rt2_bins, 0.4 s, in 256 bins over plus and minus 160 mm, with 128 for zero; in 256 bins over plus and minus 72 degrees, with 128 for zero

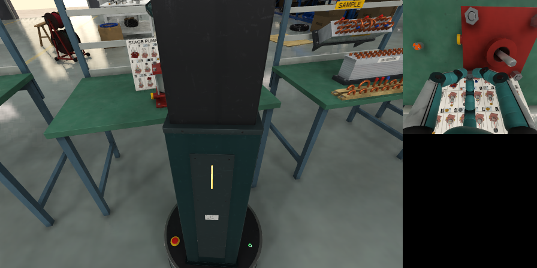R 536 229 990, 3 2 -100, 23 97 3, 14, tips 0 -15 153, 13 7 152, -14 8 153. Base. Camera -544 -9 1328, 78 7 -62, 7 -100 -3

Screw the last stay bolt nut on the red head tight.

0 128 129 128 128 128 187 211 128 123 128 133 131 128 123 131 128 128 128 128
